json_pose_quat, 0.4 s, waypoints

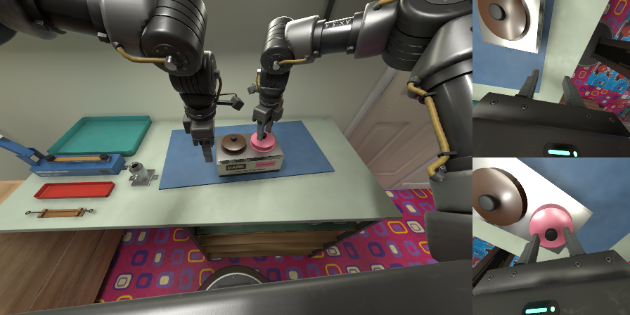R 571 -152 163, 0 0 -100, 71 -70 0, 48. L 448 41 216, 0 0 -100, -100 0 0, 48. Camera 129 -7 540, 66 -6 -75, -9 -100 0
{"right": {"position": [0.571, -0.152, 0.163], "rotation": [0.002, -0.923, -0.385, 0.000], "gripper": 0.048}, "left": {"position": [0.448, 0.041, 0.216], "rotation": [0.000, -0.708, 0.707, 0.000], "gripper": 0.048}}

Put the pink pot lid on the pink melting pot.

{"right": {"position": [0.572, -0.213, 0.208]}, "left": {"position": [0.447, 0.041, 0.216]}}
